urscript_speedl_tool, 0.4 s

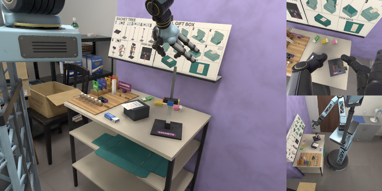R 139 151 939, 30 77 57, 89 -2 -45, 42, tips 0 -34 175, 30 125 157, 0 31 178, -30 124 157. Base. Camera 552, 3 37 93, 100 -7 0

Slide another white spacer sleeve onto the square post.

speedl(in_tool([0.051, -0.200, 0.154, -0.10, 0.07, 0.12]), a=5)
rq_move(184)
set_thumb([0.000, 0.000, 0.000])
set_index([0.000, 0.000, 0.000])
set_middle([0.000, 0.000, 0.000])
set_ring([0.000, 0.000, 0.000])
set_base([0.000, 0.000, 0.000])
